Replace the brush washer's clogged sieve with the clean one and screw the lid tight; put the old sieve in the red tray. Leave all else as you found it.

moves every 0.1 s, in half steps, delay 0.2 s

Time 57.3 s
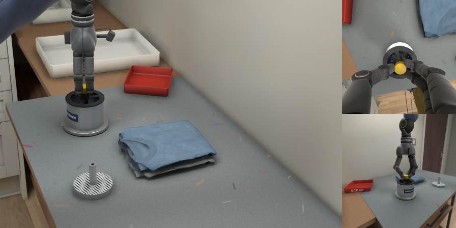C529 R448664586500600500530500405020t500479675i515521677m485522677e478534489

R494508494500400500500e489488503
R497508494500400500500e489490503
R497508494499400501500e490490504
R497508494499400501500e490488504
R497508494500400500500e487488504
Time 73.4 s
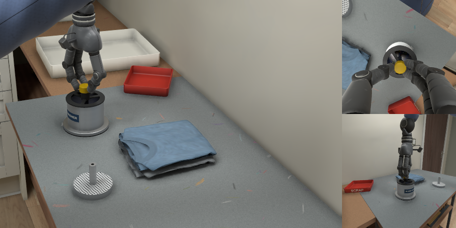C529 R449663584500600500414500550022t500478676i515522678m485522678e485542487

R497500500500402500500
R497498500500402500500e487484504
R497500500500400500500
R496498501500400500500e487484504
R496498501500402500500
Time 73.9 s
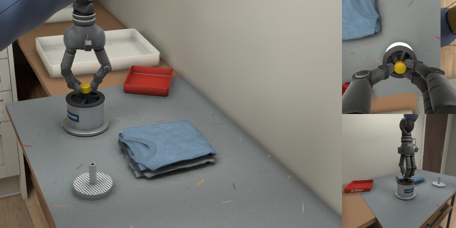C529 R449663585500600500407500464022t500478676i515522678m485522678e481537487

R496498501500402500500e484482504
R497498500501402499500
R497498500501402499500
R497498500500400500500e486482506
R496498499500400500500
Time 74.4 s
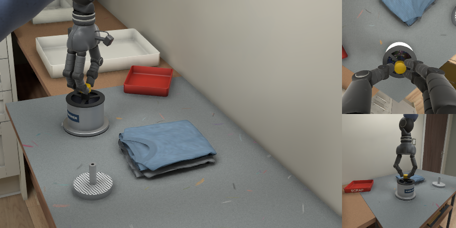C529 R449663585500600500471500404022t500478676i515522678m485522678e477532488

R494498500500402500500e483482503
R496498499500402500500
R496498499500402500500e483482503
R496498499500402500500
R496498499500400500500e484482504
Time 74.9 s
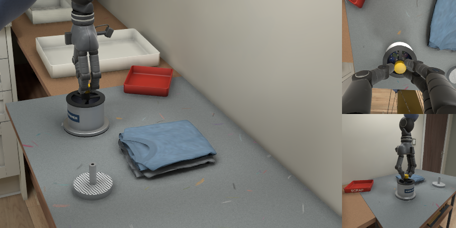C529 R448663585500600500558500419022t500477676i515522678m485522678e472527489

R496498499500400500500
R497498497500402500500e483482503
R497498497500402500500
R499498499500404500500
R497498500501408501500e524524493
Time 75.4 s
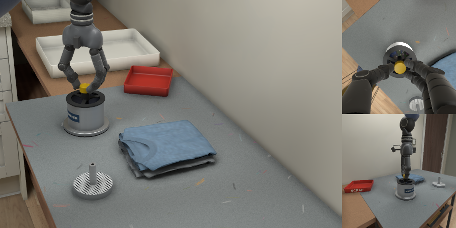C529 R448663585501600500600499496022t500477676i515522678m485522678e467521490

R499498499500420500500e545546489
R499496499500452500500
R497490500
R496490501500498500500
hold
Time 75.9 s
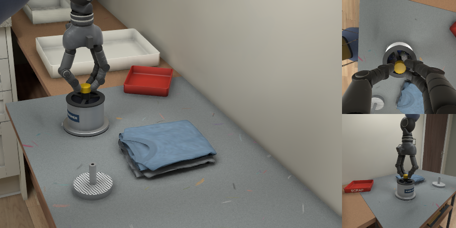C529 R448662584500600500582500557022t500477676i515522678m485521678e471525488

hold
R499482499
R497466494500502500500t500507498i500494498m500495499
R497462472500508500500t500506498m500496499
R499470442499514499500
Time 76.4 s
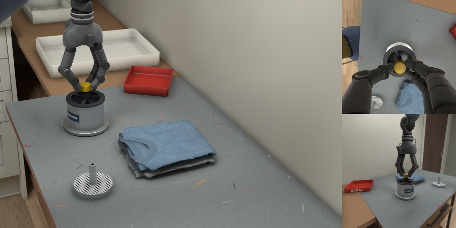C529 R448660584500600500582500557022t500477676i515522678m485521678e470524486

R502482414500520500500t500505498i500495498
R502496400500522500500m500496499
R503518398499524501500e556554411
R502538408497526500500m500497499e578592425
R502566425497528500500t500505499e572594451
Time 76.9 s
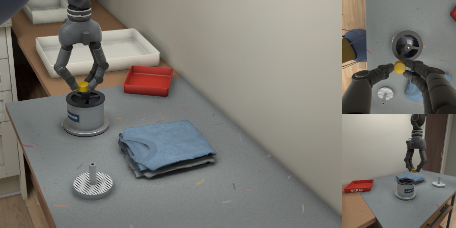C529 R449655567500600501589499545022t500477676i515522678m485522678e474524469

R500584441499528499500i500496499e550572473
R496592459499526499500e538558496
R496594473499522499500
R497584486500518500500e547580513
R497570491500516500500e552598507
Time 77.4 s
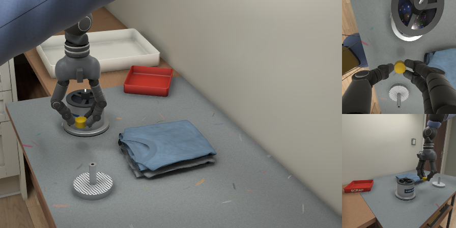C529 R450673549500600500597499522023t500477677i515522678m485522678e489543458

R499550496500510500500e544590502
R499534499500504500500e525556500
R496514501e511524500
hold
hold
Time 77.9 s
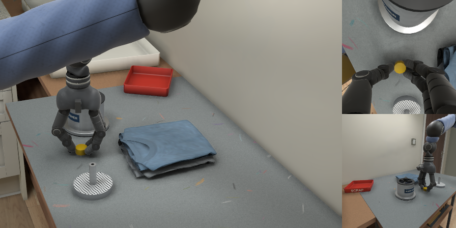C529 R450691547500600500599500511023t500477677i515522678m485522678e499562461

hold
hold
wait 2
R497498500500502500500t500502499i500498499m500498499
R497498500500504500500t500499500i500499500m500499500
R497496500t500498500i500502500m500502500
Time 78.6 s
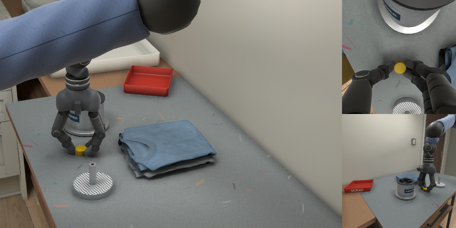C529 R450691547500600500599500511023t500477677i515522678m485522678e499563461

R497492500t500497500i500503500m500503500
R497476500t500497500i500504500m500505500
R497454500500502500500t500493500i500507500m500508500
R499428504500504497500m500506500
R497410511500506497500e475450483
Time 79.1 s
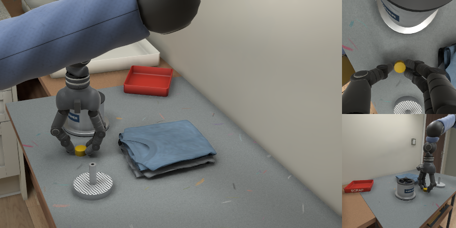C529 R450688547500600500600500509030t500473677i515526678m485526678e498561459

R494404525499508496500i500501500
R494408540499510496500
R494424562499510496500
R494440579499510496500e471456565
R492462592500510494500e473464583
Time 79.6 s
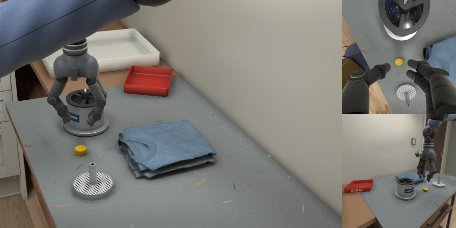C529 R449667552503600500600497503040t500468677i515531678m485531678e492549459

R491480596501508496500e477480590
R492494592501508496500e484492586
R493498581501506496500e484498575
R494498559e487502555
R494498540501502499500e494502534
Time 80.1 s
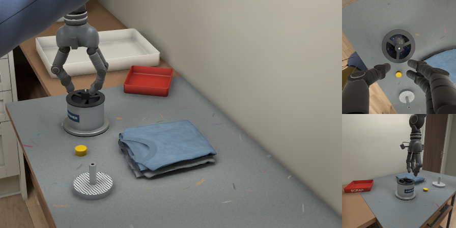C529 R448659577506600499600494494040t500468677i515531678m485531678e484540485

R497496520
hold
hold
hold
hold
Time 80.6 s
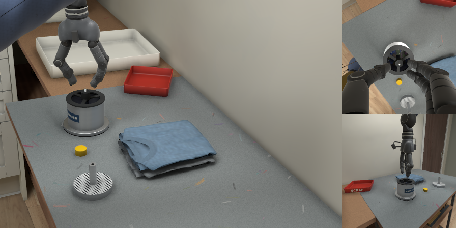C529 R448659585507600499599493492040t500468677i515531678m485531678e482540490

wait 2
R497508500t500506500i500495500m500495500
R497520500
R497530500t500506500i500495500m500495500
R496532501t500506500i500495500m500495500
R496526501t500506500i500495500m500495500
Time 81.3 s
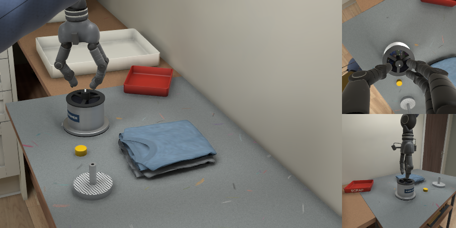C529 R448662585507600499599493492031t500473677i515527678m485527678e484542491

R497518500t500506500i500495500m500495500
R496508499t500506500i500494500m500495500
Rt500506500i500495500m500495500
R497498500t500506500i500494500m500495500
Rt500501500i500499500m500499500
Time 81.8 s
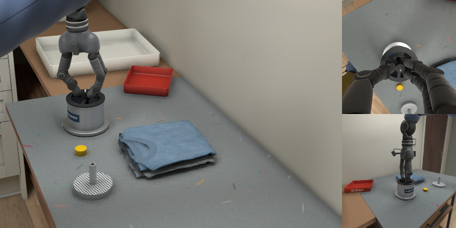C529 R448667585507600499599493492016t500481677i515519678m485520678e485545493

Rt500504498i500496499m500497499
R497494500t500508496i500494497m500494497
R497476500t500511495i500492497m500492497
R499454501
R500438506501502499500e485470484
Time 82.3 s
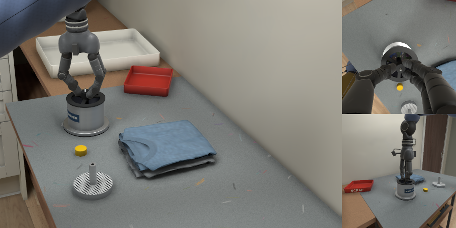C529 R448667585507600499599493492012t500483677i515517678m485518678e485544492

R504438516i500492497m500492497e480470491
R515454544500506500500e480482520
R528474574500508500500
R535490592499508499500
R536500596499508499500
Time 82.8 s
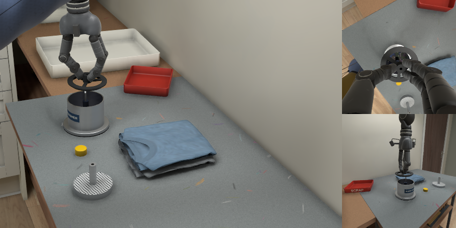C529 R450654591507600500599493489011t500484676i515517678m485518678e480538495

R533518591501508499500
R529538581501510499500
R522566560501510499500e500544565
R514586542501510499500
R508594525503510497500
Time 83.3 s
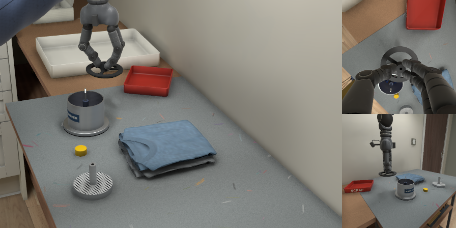C529 R460659615506600498598493481011t500484676i515517678m485518678e476545515

R504594513503510497500
R500580506
R497562500501504499500
R496542499
R497530500
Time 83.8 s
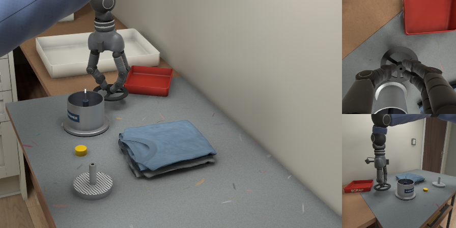C529 R462682620507600498596493474011t500484676i515517678m485518678e480558523

R497514500
hold
hold
hold
hold
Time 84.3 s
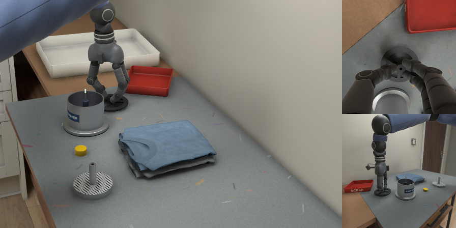C529 R462688620507600498596492473011t500484676i515517678m485518678e481561524

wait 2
R497498500500504500500t500505498i500496499m500496499
R497496500t500501500i500499500m500499500
Rt500499500i500502500m500502500
R497494500500502500500t500497500i500503500m500503500
R497476500t500496500i500504500m500504500
R497454500500500500500t500491500i500508500m500508500e492476491
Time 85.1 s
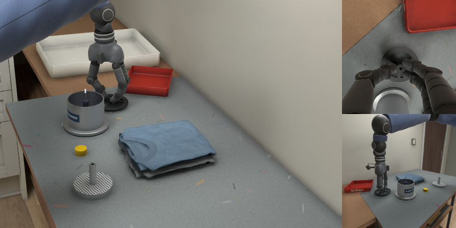C529 R462688620507600498595493471015t500482677i515519678m485520678e481561523

R494428494500494500500t500490500i500509500m500509500e487460482
R492412489500490500500m500505500e487450473
R486406472500488500500i500503500
R480414455500486500500
R473432436499486501500
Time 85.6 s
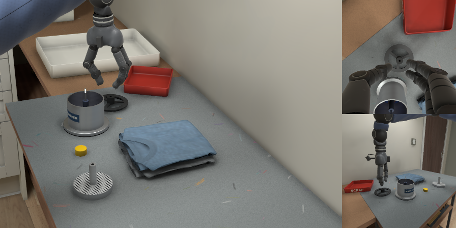C529 R461670617507600499597493477035t500471677i515528678m485528678e478549516

R466452423497486500500
R462472414497488500500
R461488409499490501500e516486431
R464496415499490501500
R468498425497492500500
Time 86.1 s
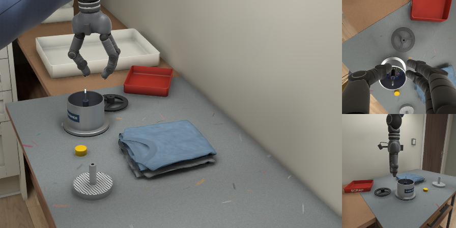C529 R454659599508600500599492487035t500470677i515528678m485528678e480542502

R475498443497494500500
R482500462499496501500
R489500480
hold
hold
